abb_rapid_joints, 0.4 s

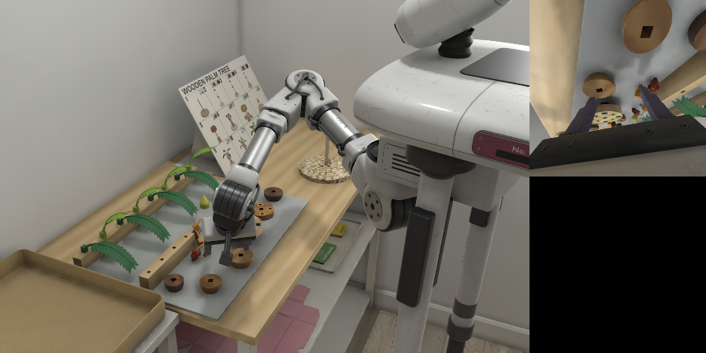R joints 27 110 -96 138 -98 98 -31, 574 139 57, 42 -33 -85, 62 78 0, 76. Torso joints 559. Base. Camera -159 865 774, 57 -68 -46, -76 -64 -1
MoveAbsJ [27.0,109.8,-96.4,138.5,-98.1,98.5,-30.9], vmax, fine, tool0;
g_MoveTo 76.0;
Set_torso [559.1];
Set_base [0.0,0.0,0.0];

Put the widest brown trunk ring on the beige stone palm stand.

MoveAbsJ [27.1,109.0,-97.2,138.3,-93.0,101.1,-17.8], vmax, fine, tool0;
